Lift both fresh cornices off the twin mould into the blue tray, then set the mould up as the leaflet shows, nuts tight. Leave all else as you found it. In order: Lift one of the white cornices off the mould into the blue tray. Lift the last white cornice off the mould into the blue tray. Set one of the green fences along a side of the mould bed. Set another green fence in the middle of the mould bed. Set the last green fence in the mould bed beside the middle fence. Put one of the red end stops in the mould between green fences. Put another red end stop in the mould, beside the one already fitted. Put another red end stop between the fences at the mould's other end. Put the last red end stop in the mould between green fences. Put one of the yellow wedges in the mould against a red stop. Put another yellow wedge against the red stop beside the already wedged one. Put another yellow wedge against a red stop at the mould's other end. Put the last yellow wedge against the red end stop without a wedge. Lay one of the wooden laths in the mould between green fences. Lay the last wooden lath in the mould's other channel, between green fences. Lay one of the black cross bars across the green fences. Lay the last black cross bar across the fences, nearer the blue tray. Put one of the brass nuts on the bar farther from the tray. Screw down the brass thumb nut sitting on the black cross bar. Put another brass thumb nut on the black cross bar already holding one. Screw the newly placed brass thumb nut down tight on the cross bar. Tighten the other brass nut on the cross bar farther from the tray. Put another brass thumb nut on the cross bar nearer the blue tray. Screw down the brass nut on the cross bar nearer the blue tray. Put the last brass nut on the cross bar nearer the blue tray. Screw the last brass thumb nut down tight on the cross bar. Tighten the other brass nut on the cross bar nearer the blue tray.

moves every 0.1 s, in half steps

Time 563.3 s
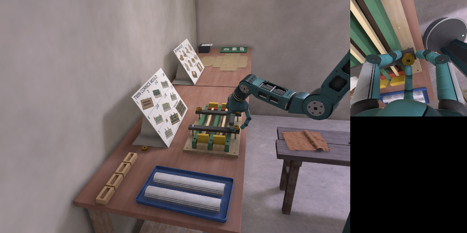C528 R559652500500600500542500409037t500473653i523514652m477514653e613597438

R500500498500504500500t500503499i497498499m504498499
R500500500500508500500t500512495i484491493m516491493
R500502500500516500500t500521488i474485483m526485483
R500500500500530500500t500529483i467481475m533481475
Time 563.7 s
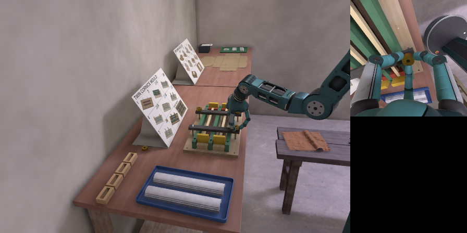C528 R559653500500600500536500407023t500479651i517510651m483510651e613597438

R500498498500562500500t500527484i469482476
R500498498498594500500t500526485i470483477
R498498498500610500500
R498498498500614498500
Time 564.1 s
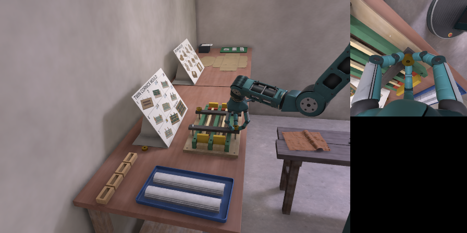C528 R560653500499600499490499401022t500480651i516509650m483510651e606594440

R500498500500614498500
R500498500500614498500
R500498500500614498500
R500498500500614500500
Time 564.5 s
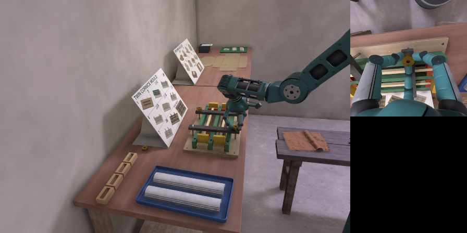C528 R559653500500600500421500439022t500480651i516509650m483510651e595584449

R500498500500614500500
R502496500500608500500
R502496500500570498500
hold
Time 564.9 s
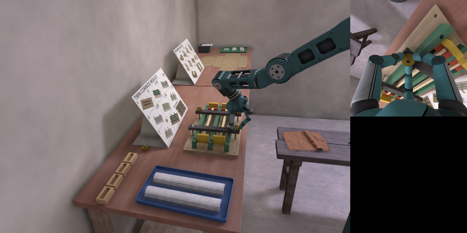C528 R559653500500600500401500511022t500480650i516509650m483510651e587571460

R502496500498504500500
hold
hold
R502498500500498500500t500519490i476487484m526485483
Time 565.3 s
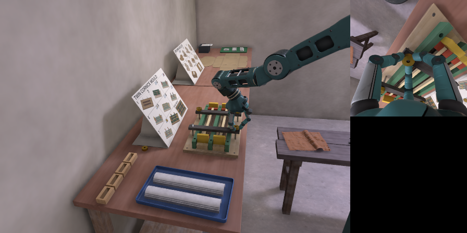C528 R559653500500600499401500516022t500480650i516509650m483510651e586569462

R502498500502494500500t500507497i491495496m509494496
R502498500502488500500t500499500i500500501m500500501
R502498498500478500500t500499500i501500500m499501500
R502500500500444500500t500499499i501501499m499501499
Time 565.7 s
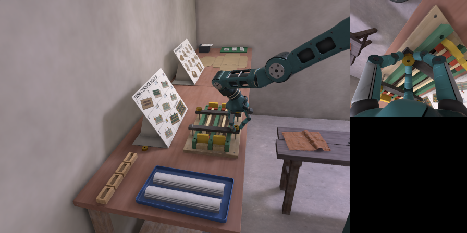C528 R559652500500600500400500508026t500478651i517510651m481511652e587571460

R500502500500408500500t500498500i501501499m499501499
R500500498500390500500t500497499i502501499m498501499
R500500498500388500500t500498500
R502500498500386500500
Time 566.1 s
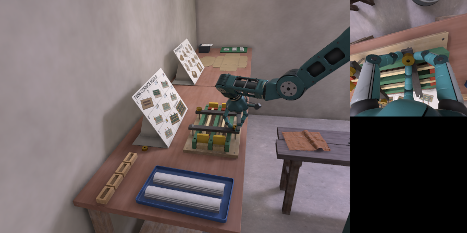C528 R559652500500600500414500450030t500476651i519511650m480512651e595585449

R502500500500386500500t500499501i502501501m498501501
R502500500500388500500t500498501i503502501m498501501
R502500500502388500500t500497502i504502502m497502502
R502500498502386500500
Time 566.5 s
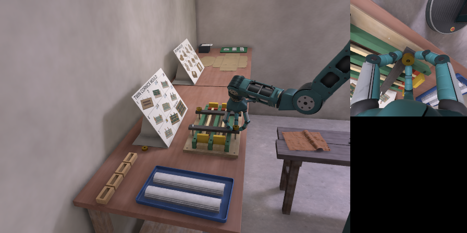C528 R559652500500600499487499401035t500474652i522513651m477513652e607594440

R502500500500394502500t500498501i502501501
R500500502500432502500
Ri501501500
R500500502502496500500
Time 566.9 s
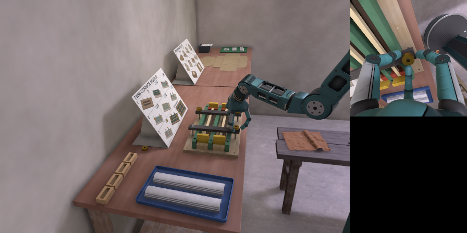C528 R559652500500600500536500407039t500472653i524514652m476514653e613597438

hold
R500500498500500500500
hold
hold
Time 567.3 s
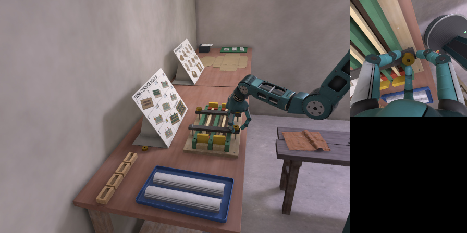C528 R559652500500600500537500407039t500472653i524514652m476514653e613597437

Rt500503500i498499500m503498500
R500500500500502500500t500509500i493496500m508496500
R500500500500506500500t500511500i490494500m510494500
R500500500500508500500t500505500m505497500
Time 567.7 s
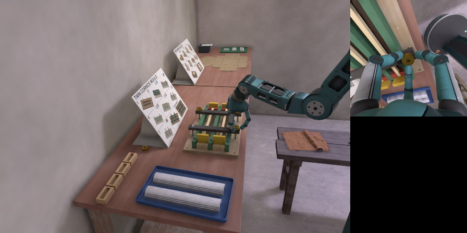C528 R559652500500600500535500406027t500478653i519511652m481511653e613597437

R500500500500516500500t500500499i496498500
R502500500500528500500t500508496i493496496m509495495
R500502500498560498500t500520490i480489487m523487486
R500502500498590498500t500530484i469482477m534480475
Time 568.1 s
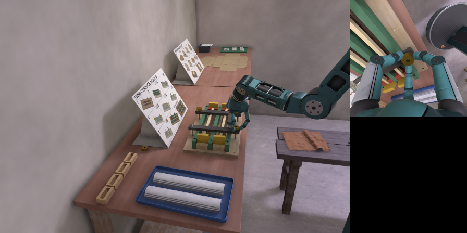C528 R559652500500600500520500402024t500478653i517510652m483510653e610596438

R500500500500606500500t500532481i467481474m536479471
R500498500502608500500
R502498500500608500500
R502498500500608500500
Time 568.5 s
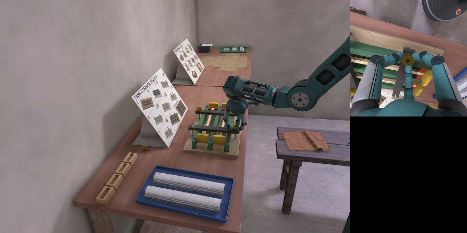C528 R559653500500600500449500414021t500480652i515509651m484509652e600590444

R502498500498608500500m535479472
R502498500498608500500
R502498500498608500500
R504498500498602498500
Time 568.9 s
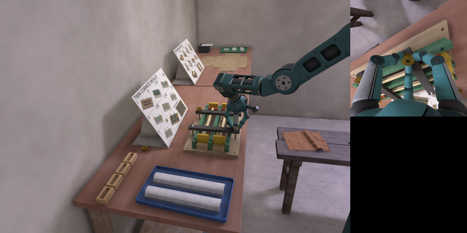C528 R559653500500600500401500483021t500480652i515509651m484509652e590577455

R504498498498566498500m534479472
R504498498500528500500i468481475m534478472
Ri468481475m534478472
Ri468481475m534478472
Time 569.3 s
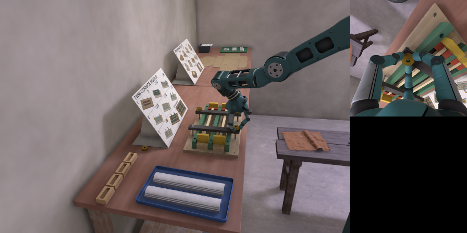C528 R559653500500600500401500513021t500480652i516509651m484509652e587570461

Rt500524488i475485483m527483481
R504498498498496500500t500508497i491494496m510493495
R504498498498494500500t500499500i501500500m500500501
R504500498500488500500t500499500m499500500
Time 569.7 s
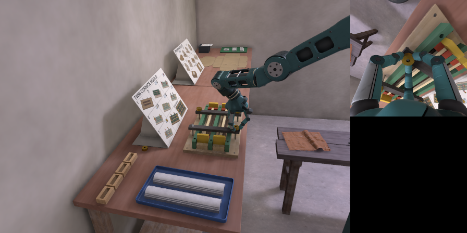C528 R559652500501600500401501512024t500479653i517510652m483510653e586570461

R504500498500476502500t500498499i501501499m499501499
R502502498500444502500t500498499i501500499m499501499
R502502500500412502500t500495500i503502499m496502499
R500502500500394500500t500496500i504502500m495503499
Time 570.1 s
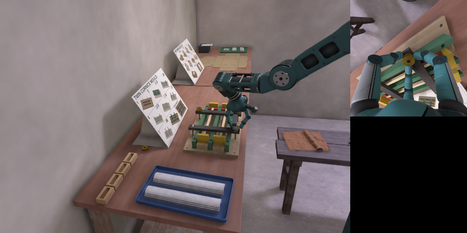C528 R559652500500600500401500485029t500477652i519511652m480511653e591578454

R500500498500390500500m496502500
R500500498502392500500t500499500m498501500
R500500498502392500500
R500500500500392500500
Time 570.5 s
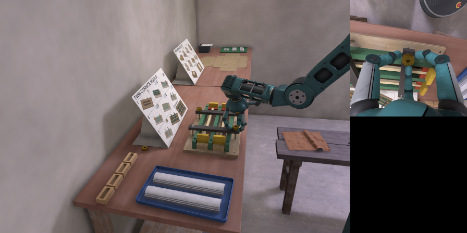C528 R559653500500600500440500420037t500473652i522513652m477514652e601590444

R502500500500392500500
R502500500500392500500
R502500500500400500500
R502500502502436502500
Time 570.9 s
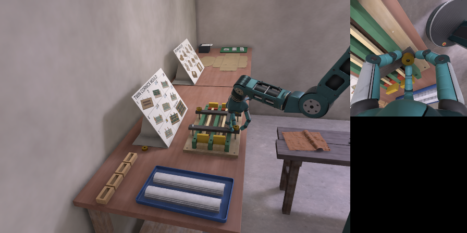C528 R559652500501600499520499402037t500473652i523513652m477514652e611596438

R502500502502474502500
hold
hold
Rt500502500i499499500m502499500
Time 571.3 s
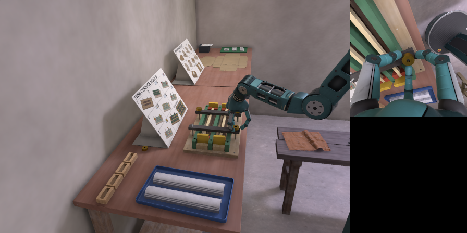C528 R559652500500600500531500405037t500473652i523513652m477514652e613597438

R500500498498504500500t500507500i494497500m507496500
R500500498498506500500t500504500i498499500m502499500
R500500500500508500500t500507497i490494496m510494496
R500500500500516500500t500517492i479488488m521488488
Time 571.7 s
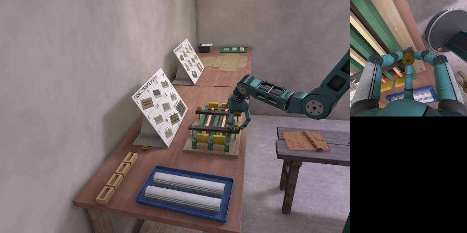C528 R559652500500600500528500404027t500477652i519511651m481511652e612597438

R500500500500530498500t500526485i469482477m531482477
R500500498500560498500t500527484i469482476m531482476
R500498498500588500500t500526485i470483477
R500498498500604500500i471483478
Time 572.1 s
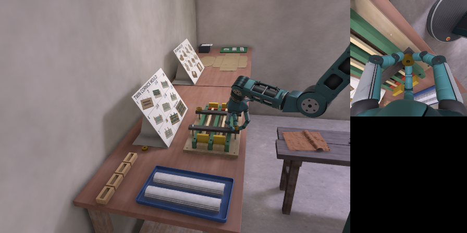C528 R560653500500600499489499401022t500480651i516509650m483510650e607594440

R500498498500608500500
R500498500500608498500
R500498500500608498500
R500498500500608500500
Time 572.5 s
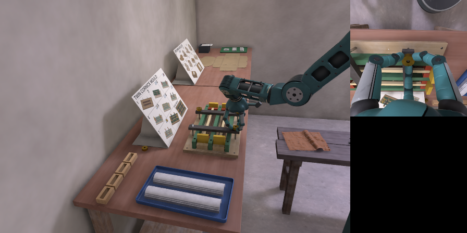C528 R559653500500600500423500436022t500480651i516509650m483510650e596586447

R500498500500608500500
R500498500500608500500
R502498500500602500500
R502496500500566498500
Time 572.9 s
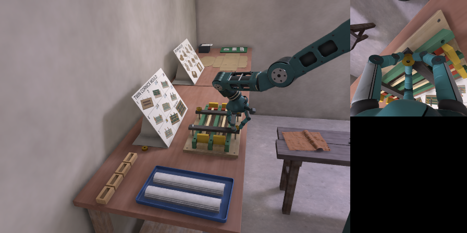C528 R559653500500600500400500506022t500480650i516509650m483510650e588573459

R502496500498526498500
hold
hold
Rt500519490i477487485m525485484
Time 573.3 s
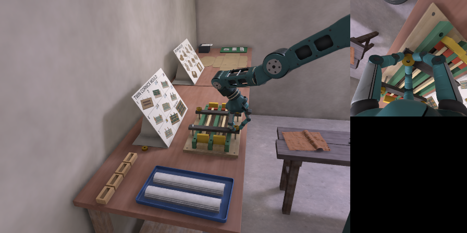C528 R559653500500600500402501518022t500480650i516509650m483510650e586568462

R502498500500494500500t500507497i491495496m509495496
R502498500500488500500t500499500i501500500m500500501
R502498498500478500500t500499500m499500500
R502500498500448500500t500499500i501501500m499501500
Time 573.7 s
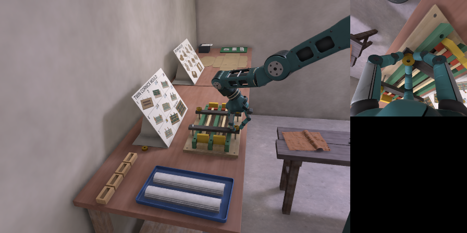C528 R559653500500600500401500513025t500478651i517510651m482511652e587570461

R500502500500416502500t500498499i501501499m499501499
R500502500500398500500t500497500i502501500m498501499
R502500498502396500500t500498500i502501499
R502500498502396500500
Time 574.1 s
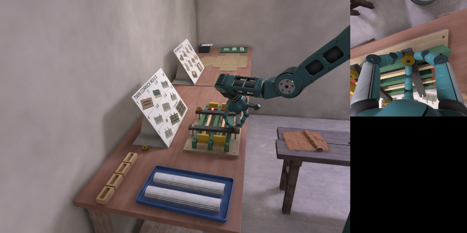C528 R559653500500600499415500448031t500476651i520511650m479512651e594584450

R502500498500396500500t500499500i502501500m498501500
R500500500500394500500t500498501i503502502m498501501
R500500500500396500500t500497501i504502502m497502501
R502500500500396500500t500497501
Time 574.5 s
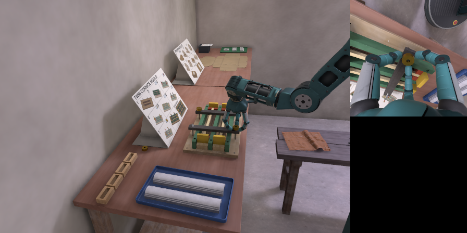C528 R559653500500600499473499404035t500474652i522513651m477513651e605593441

R502500500502404500500i502501501m498501501
R502500500502438502500
hold
R500500500500496500500
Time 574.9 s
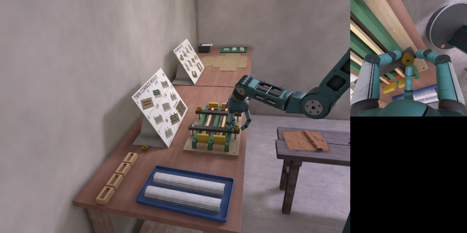C528 R559652500500600500519500402040t500472652i524514652m475514652e611596438

Ri501500500
Rt500501500i498499500m502499500
Rt500507500i493496500m507496500
R502500500500502500500t500511500i490494500m510494500
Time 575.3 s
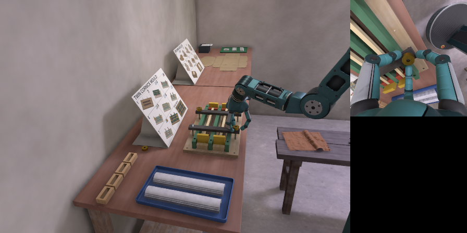C528 R559653500500600500519500402038t500473652i524514652m476514652e611596438

R502500500500504500500t500506501i496498500m504498500
R500500500500508500500t500506497i491495495m509495495
R500502500498516500500t500516491i479488486m522487486
R502502500498530500500t500527483i468481475m533481474
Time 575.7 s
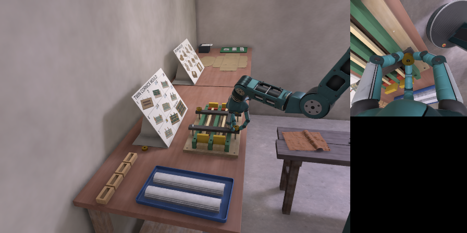C528 R559653500500600500513500401024t500479652i517510651m483510651e610596438

R502498500500556500500t500522488i474485482m527485482
R500498500500582500500t500518490i478487486m523487485
R500498500500596500500i479488487m522487486
R502498500500600500500t500519490m522487486
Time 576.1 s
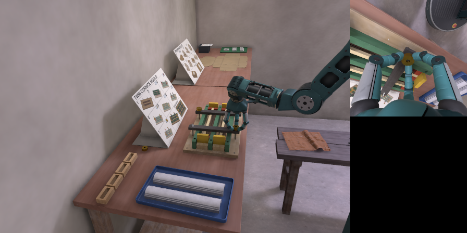C528 R559653500499600500463499407022t500479651i516509651m483510651e604592442

R502498500500600498500t500522489i476486484m526485483
R502498500500598498500t500519491i479487487m522486486
R502498500500598500500t500521489i476486484m525484483
R502498500498600500500i477486485m524485484
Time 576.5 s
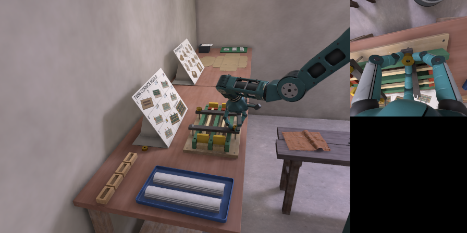C528 R559653500500600501411500454022t500479651i516509651m483510651e594583450

R504498500498600500500i476485484m525484483
R504498500498594500500t500524486i473484480m528482479
R504496498500560500500t500527484i470482477m531481476
R504496498500524500500i470482477m531481476
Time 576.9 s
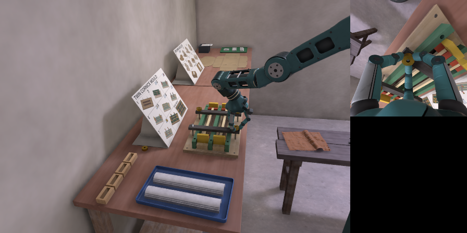C528 R559653500500600500401500513022t500480651i516509651m483510651e587570461

Ri470482477m531481476
Ri470482477m531481476
R504496498498496500500t500520489i476486484m524485483
R504496498498484500500t500507497i491495496m509494496
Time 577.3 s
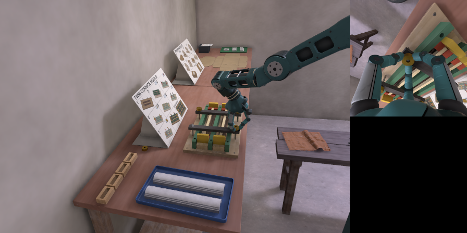C528 R559653500501600500401501514022t500480651i516509651m483510651e586569461

R504496498500470500500t500499500i501500500m499500500
R504494498500462502500t500499500
R504490498500458502500t500498500i501501500m499501500
R502478498500458502500t500498500i501500499m499500499
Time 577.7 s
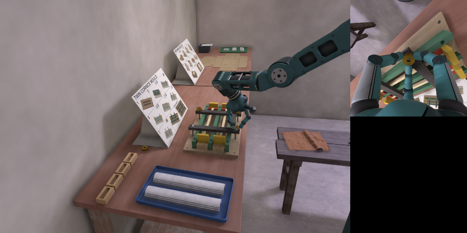C528 R559652500500600500400500491028t500478651i519511652m480511652e589576457

R500470500500462500500t500495500i504502499m497502499
R498476500500476500500t500495501i506503500m495503500
Ri506503501
Rt500497501m497502501
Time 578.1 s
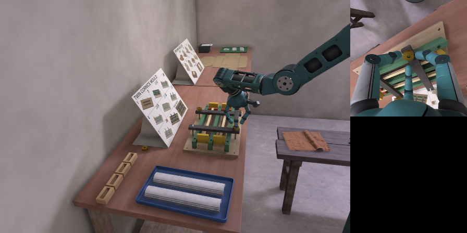C528 R559647500500600499404500473037t500473652i523513651m477514651e592580453

Ri502501501
hold
hold
R500498502
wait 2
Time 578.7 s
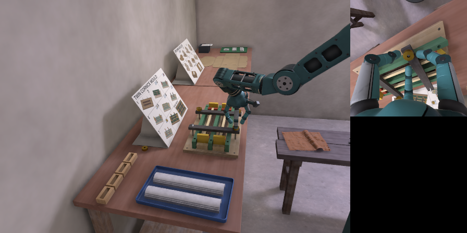C528 R559647500500600500404500473041t500471652i525514652m475514652e592580453

R500500500
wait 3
R500498500
R500496500
R500494500
hold
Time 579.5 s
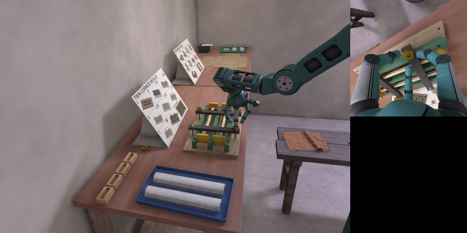C528 R559647500500600500404500473041t500471652i525514652m475514652e592580453

R500496500
R500498500
hold
hold
B501500502
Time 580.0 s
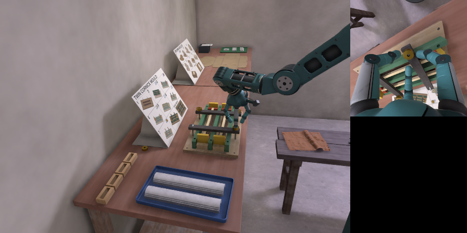C528 R559646500500600500404500473041t500471652i525514652m475514652e592580453

B505500508
B511500517
B518500527
R498502504500498500500 B524501535
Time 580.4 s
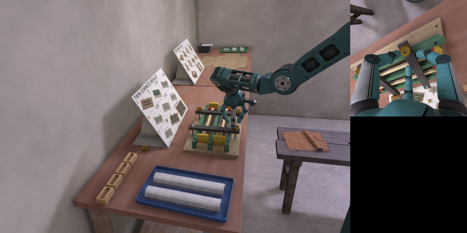C528 R555646500500600500405500469041t500471652i525514652m475514652e589580455

B530501544
R498502502 B535502551
R498502500 B540502558
B544503565
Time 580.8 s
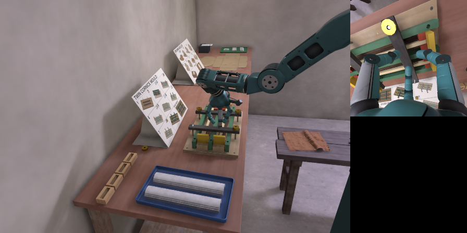C528 R537646501500600500411500455041t500471652i525514652m475514652e578580461

B548503570
B551504575
B554504578
B557504582
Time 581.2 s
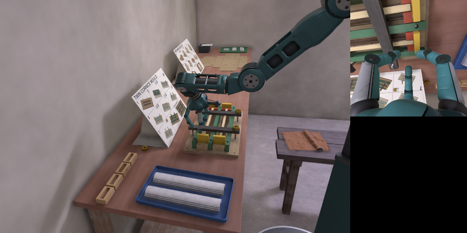C528 R512646497500600500422500437041t500471652i525514652m475514652e560580466

R498500499 B558504583
B559505586
B559505587
B559505585
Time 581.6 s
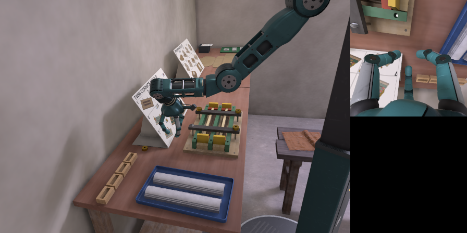C528 R485646487500600500440500420041t500471652i525514652m475514652e539580469

B557505583
B555505581
B553504576
B550504571
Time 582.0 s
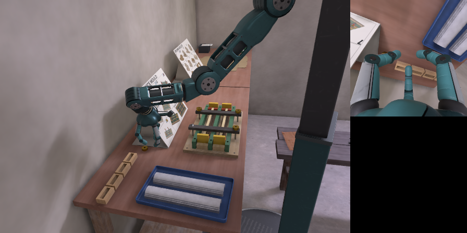C528 R464646472500600500458500409041t500471652i525514652m475514652e519580465

B547504567
B542503561
B537503552
B532502546
